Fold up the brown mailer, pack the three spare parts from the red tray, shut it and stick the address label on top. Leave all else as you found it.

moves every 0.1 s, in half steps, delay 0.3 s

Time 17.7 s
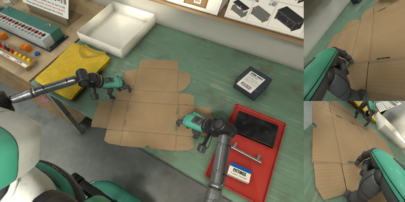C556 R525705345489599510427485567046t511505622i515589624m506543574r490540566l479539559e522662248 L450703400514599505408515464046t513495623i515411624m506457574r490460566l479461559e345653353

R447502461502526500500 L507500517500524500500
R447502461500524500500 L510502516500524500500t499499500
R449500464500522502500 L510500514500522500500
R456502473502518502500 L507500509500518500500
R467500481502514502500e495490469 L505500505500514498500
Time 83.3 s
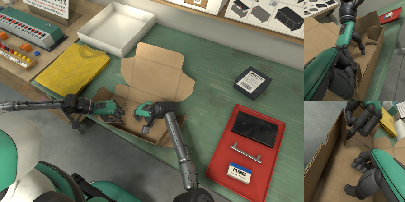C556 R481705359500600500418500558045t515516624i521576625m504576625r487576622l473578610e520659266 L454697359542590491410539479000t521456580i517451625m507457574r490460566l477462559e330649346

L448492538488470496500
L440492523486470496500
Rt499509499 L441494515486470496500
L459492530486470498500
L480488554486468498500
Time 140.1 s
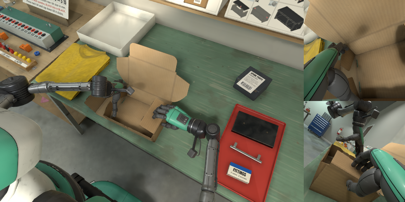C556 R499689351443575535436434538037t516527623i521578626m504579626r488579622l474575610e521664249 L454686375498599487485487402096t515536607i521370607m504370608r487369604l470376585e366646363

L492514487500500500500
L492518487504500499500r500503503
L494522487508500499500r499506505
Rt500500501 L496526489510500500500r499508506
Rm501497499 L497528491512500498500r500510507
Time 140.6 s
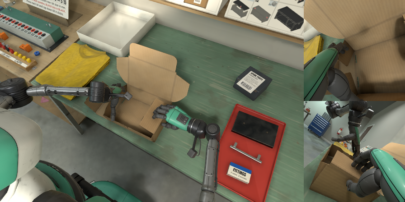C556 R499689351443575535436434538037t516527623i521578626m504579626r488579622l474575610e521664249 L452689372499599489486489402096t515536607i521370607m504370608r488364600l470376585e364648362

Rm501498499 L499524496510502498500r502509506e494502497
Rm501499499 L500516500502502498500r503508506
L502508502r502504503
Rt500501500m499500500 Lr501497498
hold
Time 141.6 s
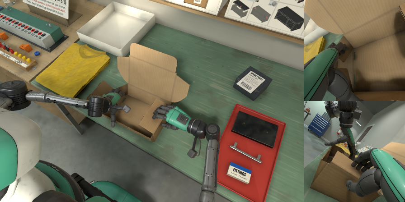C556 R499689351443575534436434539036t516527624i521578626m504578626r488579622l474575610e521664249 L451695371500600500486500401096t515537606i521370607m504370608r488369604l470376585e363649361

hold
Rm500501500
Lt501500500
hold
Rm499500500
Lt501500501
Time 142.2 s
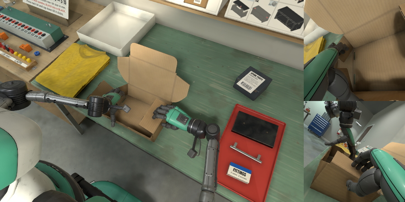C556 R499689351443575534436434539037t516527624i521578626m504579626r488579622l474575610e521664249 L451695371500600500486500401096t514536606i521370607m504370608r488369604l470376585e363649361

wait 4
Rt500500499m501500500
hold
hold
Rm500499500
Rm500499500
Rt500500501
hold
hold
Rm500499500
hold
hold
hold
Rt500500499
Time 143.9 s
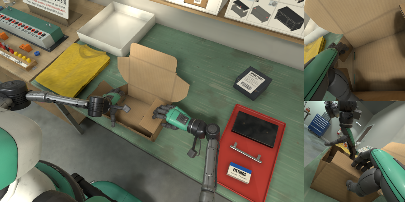C556 R499689351443575534436434539037t516527623i521578626m504579626r488579622l474575610e521664249 L451695371501600500486500401096t515536606i521370607m504370608r488369604l470376585e363649361

Rm500498500 Lt500500499
hold
hold
hold
Lt500500501
Rt500500501
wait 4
Lt500499500
hold
Rt500500499 Lt501499500
hold
hold
hold
Rm501498500
hold
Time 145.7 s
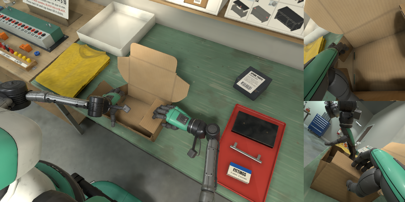C556 R499689351443575534436434539037t516527623i521578626m504579626r488579622l474575610e521664249 L451695371501600500486500401096t515536606i521370607m504370608r488369604l470376585e363649361

hold
hold
Lt500500501
hold
hold
Rm499499500 Lt500500499
Rm499499500
Rm499499499
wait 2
Rt500500501
hold
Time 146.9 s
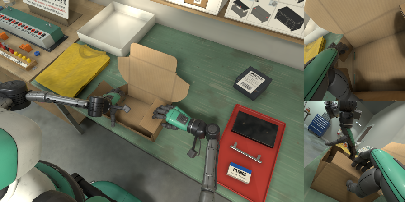C556 R499689351443575534436434539037t516527623i521578626m504579626r488579622l474575610e521664249 L451695371501600500486500401096t515537605i521370607m504370608r488369604l470376585e363649361

hold
Rt500501500m500500501 Lt501500500
L500492502
L500470502
L499454506498500502500t500500501
L501458518491502503500
L505466531486502502500
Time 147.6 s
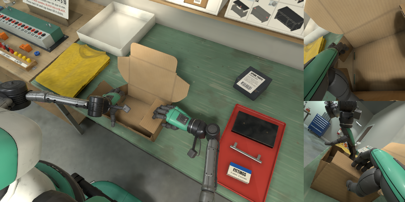C556 R499689351443575534436434539037t516527624i521578626m504579626r488579622l474575610e521664249 L451693371501600500486500401096t515537605i521370607m504370608r488369604l470376585e363648361

Rm501500500 L506472537481502503500
L507478533483504503500
L503496517
L498508502498500500500
L496508497
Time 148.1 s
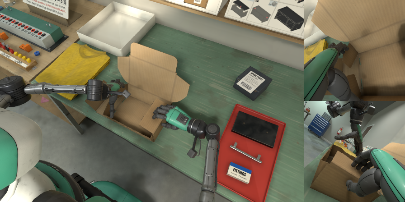C556 R499689351443575534436434539037t516527624i521578626m504579626r488579622l474575610e521664249 L452683377498599489484489402096t515537606i521370607m504370608r488369604l470376585e364644363

Rm500499500
hold
hold
hold
hold
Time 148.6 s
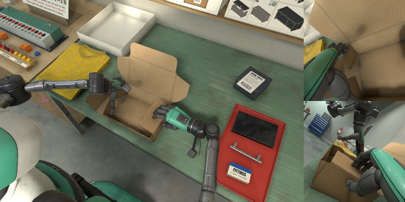C556 R499689351443575534436434539037t515527624i521578626m504579626r488579622l474575610e521664249 L452684378498599486484486402096t515537606i521370607m504370608r488369604l470376585e364644363

Rm499498499
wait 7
Rm500499501
hold
hold
L500500500
hold
Rm501499500
hold
hold
hold
hold
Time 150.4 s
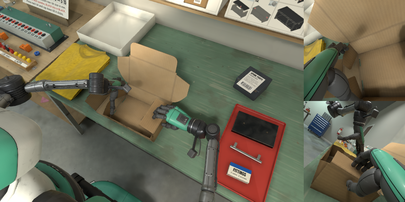C556 R499689351443575534436434539037t515527624i521578626m505579626r488579622l474575610e521664249 L452684378498599486484486402096t515537606i521370607m504370608r488369604l470376585e364644363

hold
Rm500499499
hold
hold
hold
hold
Rm499499500
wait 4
Rm500499501
hold
hold
Rm501499500
hold
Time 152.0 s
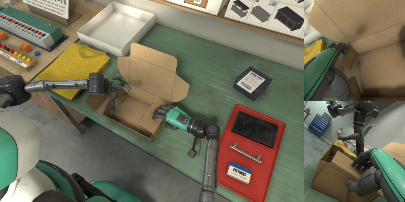C556 R499689351443575534436434539037t515527624i521578626m504579626r488579622l474575610e521664249 L452684378498599486484486402096t515537606i521370607m504370608r488369604l470376585e364644363

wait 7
Rm500500499
hold
hold
hold
hold
hold
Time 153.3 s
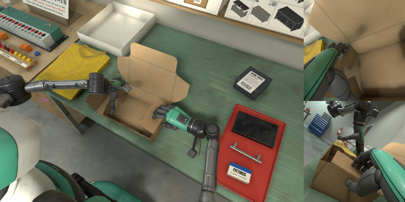C556 R499690351443575534436434539037t515527624i521578626m504579625r488579622l474575610e521664249 L452684378498599486484486402096t515537606i521370607m504370608r488369604l470376585e364644363

hold
Rm500499501
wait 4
Rm499499500
hold
hold
hold
L498506500
Rm500499500 L496512499
L494514499
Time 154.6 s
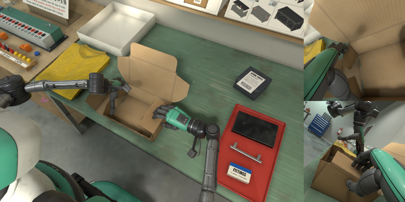C556 R499689351443575534436434539037t515527624i521578626m504579626r488579622l474575610e521664249 L452684378498599487484486402096t515537606i521370607m504370608r488369604l470376585e364644363

L494514497
Rm501499500 L493512491
L490512484
Rm501499499 L490516484
L490518484500500500500e488500498
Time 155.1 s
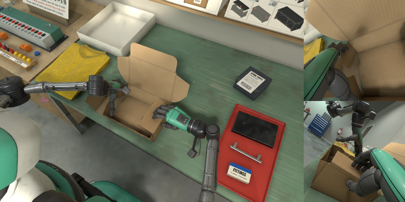C556 R499689351443575534436434539037t515527624i521578626m504579626r488579622l474575610e521664249 L450687377498599487483487402096t515537606i521370607m503368607r488369604l470376585e362646362

L490520484502502500500m502502502
L492522489506502499500
L495528491512500498500m503503503
L499530494515500496500
L500516498510500498500m501500500
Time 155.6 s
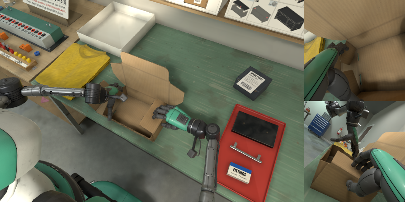C556 R499689351443575534436434539037t515527624i521578626m505579626r488579622l474575610e521664249 L448691373499600493483493402096t515537606i521370607m502369607r488369604l470376585e359646361

Rm499499501 Lm499499499r500501501
L500502500
Lr501502502
hold
Lt500499500
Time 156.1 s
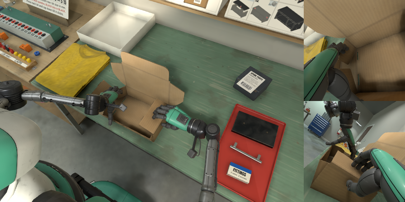C556 R499689351443575534436434539037t515527624i521578626m504579626r488579622l474575610e521664249 L448694373500600501484501401096t515537606i521370607m504370608r487368603l470376585e359648360

Lr501502502
Lr501502502
Lr501503502
hold
hold
Rm500499499
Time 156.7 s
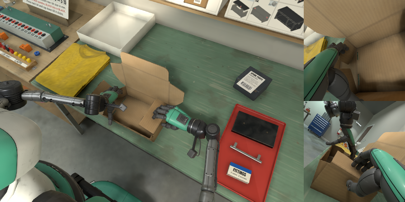C556 R499689351443575534436434538037t515527624i521578626m504579626r488579622l474575610e521664249 L448694373500600501484501401096t515536606i521370607m504370608r487368604l470376585e359648360

hold
hold
hold
Rm501499500 Lt500500501r502501501
hold
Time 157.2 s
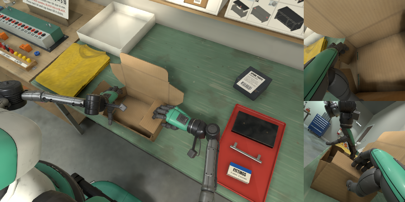C556 R499689351443575534436434539037t515527624i521578626m504579626r487579622l474575610e521664249 L448694373500600501484501401096t515536606i521370607m504370608r487370605l470376585e359648360

hold
hold
L500502500498502500500
hold
Rm500499501
hold
Lr501500501
Rm499499500
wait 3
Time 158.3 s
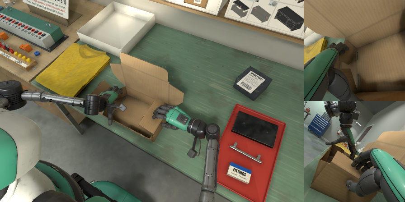C556 R499689351443575534436434539037t515527624i521578626m505579627r488579622l474575610e521664249 L448694373500600501483501401096t515536607i521370607m504370608r488369605l470376585e359648360

hold
Lr501502501
Rm500500499
hold
Lr501501500
Rm500499500
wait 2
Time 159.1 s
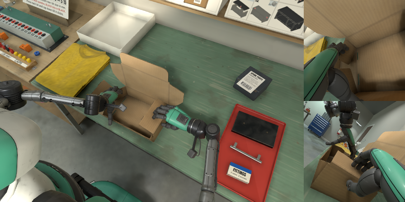C556 R499689351443575534436434539037t515527624i521578626m504579626r488579622l474575610e521664249 L448694373500600501483501401096t515536607i521370607m504370608r488369605l470376585e359648360

Lt500500499
hold
Lr500501501
hold
hold
hold
Rm500499501 Lt500500501
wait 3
Lt500499500
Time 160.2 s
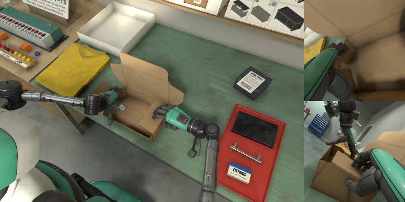C556 R499689351443575534436434539037t515527624i521578626m504579626r488579622l474575610e521664249 L448694373500600501483501401096t515537606i521370607m504370608r487369604l470376585e359648360

Lr501501502
hold
Rm501499499
Lr501502501
hold
Rm500499500
Lt500501500
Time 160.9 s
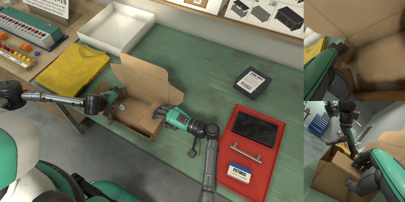C556 R499689351443575534436434539037t515527624i521578626m504579626r488579622l474575610e521664249 L448694373500600501483501401096t515536606i521370607m504370608r487369605l470376585e359648360

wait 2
Lt499500500
Rm499499500 Lt498499500
hold
Lt501500500
hold
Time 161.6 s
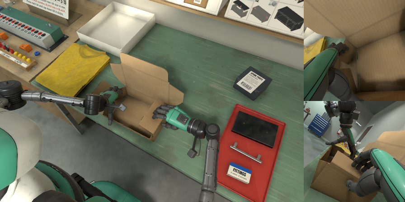C556 R499689351443575534436434539037t515527624i521578626m505579626r488579622l474575610e521664249 L448694373500600501483501401096t515537606i521370607m504370608r487369605l470376585e359648360

Lr502501500
hold
hold
R493502507497502495500i500499500m500498500r500499500 L501500504t500499500i500501500r500503503l500501501
R486502512495502493500 L501498506t500491506i500505503m500503501r499505505l501503504
R490500511497502495500 L501496508t500480512i500511507m500507503
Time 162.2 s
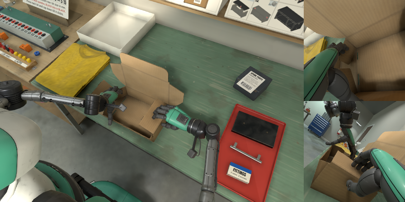C556 R499689351443575534436434538037t515527624i521578626m504579626r488579622l474575610e521664249 L448694373500600501483501401096t515537606i521370607m504370608r488370604l470376585e359648360

L501496508t501469516i499517509m500510504r500505504
Rm501499500 L501496508m500507503
Rt500501500 L501498506t502481508i500509504m500505503r500503503l501502502
R498502500 L501500504t501493503i500502501m500502502r500504503l501503503
Rt500501499 Lt501502500i500498500m500500502r500504503l501504504
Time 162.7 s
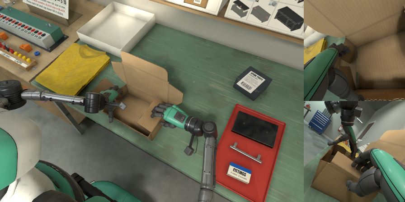C556 R497690352446577533434437541036t515527624i521578626m504578626r488578622l474575610e521664249 L448693374500600500483500402096t514516618i520384615m504378612r487375609l471379589e359647361

Li500498500m500501502r500504503l501504503
Lt500523490i501490497m500497501r500499499l500499499
Rt500501500 Lt498521490
Lt499516492
Lt500505497
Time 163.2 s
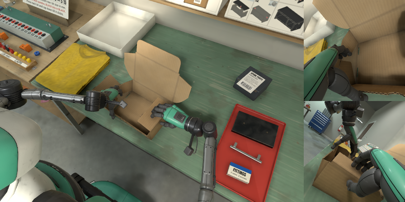C556 R497690352446577533434437541036t515527623i521578626m505578626r488578622l474575610e521664249 L448693375500600500483500401096t515509623i520387617m504381615r488380613l472384593e359647361

Rm499499500 Lt501502499
Rt501501500
R500500500
hold
Rm500499500
hold
L500502500
R500498502 L500504502
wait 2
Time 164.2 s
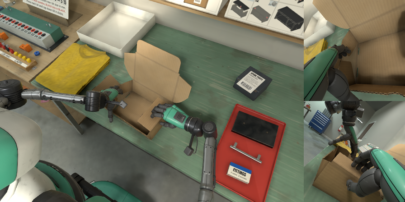C556 R497690352446577533434437541035t516528623i521578626m504578626r488578622l474575610e521664249 L448693375500600500483500401096t515529613i521379614m504378615r488378611l471381590e359647361

R498500500t500501500
hold
hold
Rt499501500m501499500
hold
hold
hold
hold
Rm500499500
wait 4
Rt499500500
Rt499500500
Rt500499500m499499500
Rt501500500
hold
hold
hold
Rm500499500
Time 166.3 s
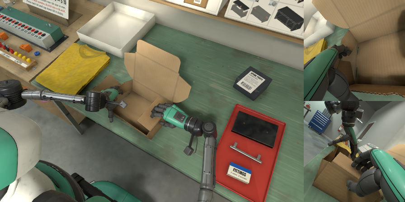C556 R497689352446577533434437541036t516527623i521578626m504578626r488578622l474575610e521664249 L448694375500600500483500401096t515529613i521379614m504378615r488378611l471381590e359648361

hold
hold
hold
Rm501499500
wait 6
Rt499500500
hold
Rm499499500
hold
hold
hold
hold
hold
Rm500498500
Rm500498499
hold
hold
hold
Rt500501500m501499500
hold
hold
hold
hold
hold
Rm500499501
hold
R500500500500500498500
Rt501500499m499500500
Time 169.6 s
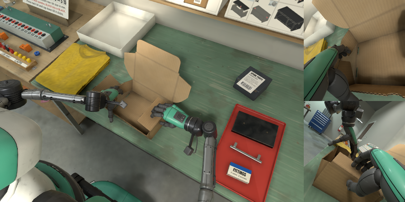C556 R497689352446577533434437541035t515528624i521578626m505578626r488578622l474575610e521664249 L448694375500600500483500401096t515529613i521379614m504378615r488378611l471381590e359648361

hold
Rt500499500
Rt500500501
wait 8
Rm501499500
hold
hold
hold
Rt499500499m500499499
hold
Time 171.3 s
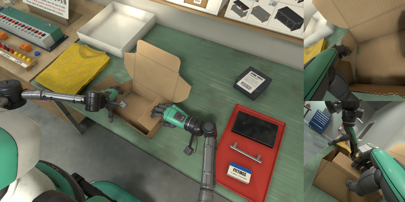C556 R497689352447578534434437541035t516528624i521578626m505578626r488578622l474575610e521664249 L448694375500600500483500401096t515529613i521379614m504378615r488378611l471381590e359648361

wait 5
Rm499500501
hold
hold
hold
Rm500499500
hold
hold
hold
Rm501499500
hold
hold
hold
hold
Rm500499500
hold
hold
hold
hold
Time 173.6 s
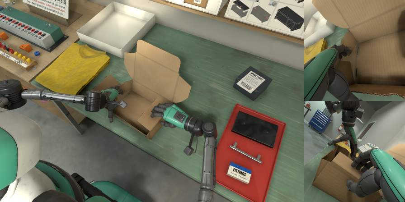C556 R497689352447578534434437541036t515527623i521578626m504579626r488578622l474575610e521664249 L448694375500600500483500401096t515529613i521379614m504378615r488378611l471381590e359648361

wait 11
Rm499498499
Li500499499m500499499r500499499
L500484500t500505495i500493494m500493494r500493495l498495494
L500460500t500508493i500492493m500492493r500492493l498494493
Rm500499500 L502452510498504502500
Rt501500501 L506464525493510503500
L510478538489516504500
Rm501499501 L511484544485520504500
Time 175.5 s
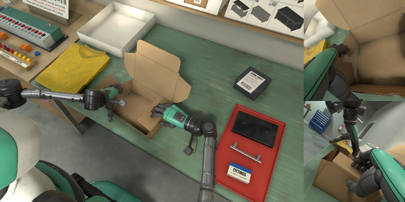C556 R497689352447578534434437541036t515527623i521578626m504578626r488578622l474575610e521664249 L448688375500600500482500402096t515535608i521372608m504371609r487371606l470376585e359646362

Rt501501500 L511488544486520502500
Rt500501500 L510492540490518502500
L504500525494512501500
L499512506496506499500
L496516497
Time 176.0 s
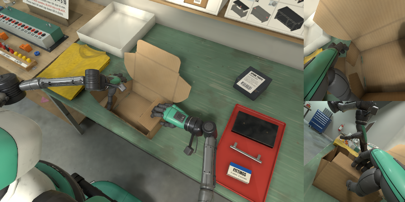C556 R497689352447578534434437541036t516527624i521578626m504578626r488578622l474575610e521664249 L451683385496599489467488406096t515536606i521370607m504370608r487369604l469375584e360642364

Rt500501499
Rm500499499
hold
hold
hold
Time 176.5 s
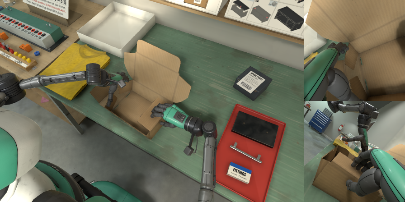C556 R497689352447578534434437541035t516528623i521578626m504578627r488578622l474575610e521664249 L451685387495599487463486408096t515536606i521370607m504370608r487369604l469375584e359642363

Rt499500500
Rm500499500
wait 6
Rm500499501
Rt500501500
hold
hold
Rt500499500
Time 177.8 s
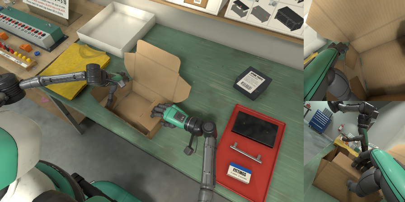C556 R497689352447578534434437541035t515528623i521578626m504578626r488578622l474575610e521664249 L451685387495599487463486408096t515536606i521370607m504370608r487369604l469375584e359642363

Rt500499500
hold
Rm500499499
Rt500501500
Rm500500499
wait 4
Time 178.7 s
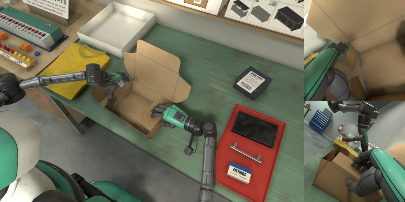C556 R497690352447578534434437541036t515527623i521578626m504578626r488578622l474575610e521664249 L451685387495599487463486408096t515536606i521370607m504370608r487369604l469375584e359642363

Rm500499501
hold
hold
hold
hold
hold
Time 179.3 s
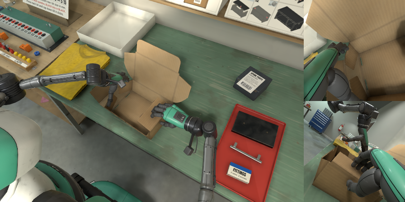C556 R497689352447578534434437541036t515527623i521578626m504578626r488578622l474575610e521664249 L451685387495599487463486408096t515536606i521370607m504370608r487369604l469375584e359642363

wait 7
Rm499499499
hold
hold
hold
Rm500499500
hold
Rm501499500
hold
hold
Rm501499501
hold
hold
hold
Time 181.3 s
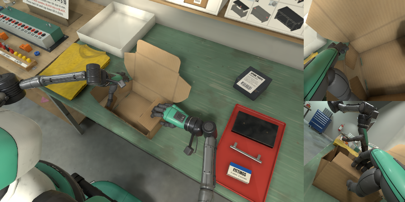C556 R497689352447578534434437541036t515528623i521578626m504578626r488578622l474575610e521664249 L451685387495599487463486408096t515536606i521370607m504370608r487369604l469375584e359642363

hold
Rm499500500
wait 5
Rm500499499
hold
hold
hold
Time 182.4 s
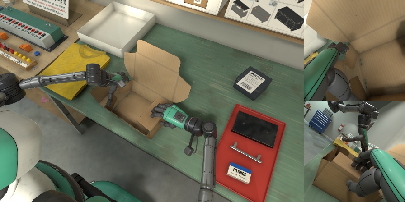C556 R497689352447578534434437541036t515528623i521578626m504578626r488578622l474575610e521664249 L451685387495599487463486408096t515536606i521370607m504370608r487369604l469375584e359642363

L498504500
Rm500499500 L496510499
L496514499
L494514499e494498499
L491512493e492496499
L490514486
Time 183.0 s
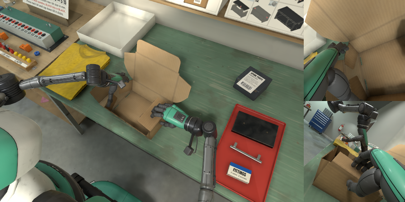C556 R497690352447578534434437541036t515528623i521578626m504579626r488578622l474575610e521664249 L451686387495599487463486408096t515536606i521370607m504370608r487369604l469375584e359642363

Rm500499501 L488516484500500500500m500502502
L488520484m501503503
L490522486500500500500m501504504
Rm501499500 L492526489504500499500
L493530491511502496500m502504504
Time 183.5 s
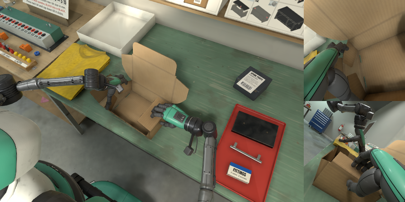C556 R497689352447578534434437541036t515528623i521578626m504579626r488578622l474575610e521664249 L448689385496599490463489408096t515536606i521370607m503367606r487369604l469375584e355643362

L497526493515502494500m501503502
L499514496511500496500
hold
Li498499500
Lm501501500
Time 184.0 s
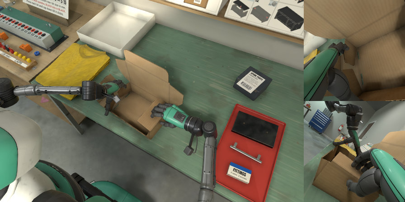C556 R497690352447578534434437541036t515528623i521578626m505578626r488578622l474575610e521664249 L447695383500600500463500407096t515537606i522370607m504371610r487369604l469375584e352645360

Rm499499499
Lm501501499
Li498500499
Rm500498500
Lt501499499i497500499m501500500
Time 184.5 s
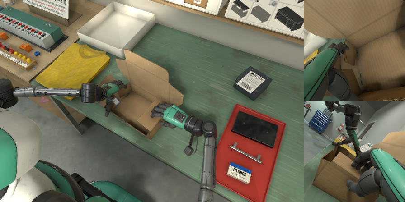C556 R497689352447578534434437541036t515528623i521578626m504579626r488578622l474575610e521664249 L447695383500600500463500407096t515537606i522370607m504371609r487369604l469375584e352645360

hold
Lt501499500
Li497500500m501500500
hold
Lt501499501
hold
hold
Rt501500500 Lt501499501
hold
Li497501500
Lt501499501
Lt501498502
Rt499500500 Lm502500501
Li497500500
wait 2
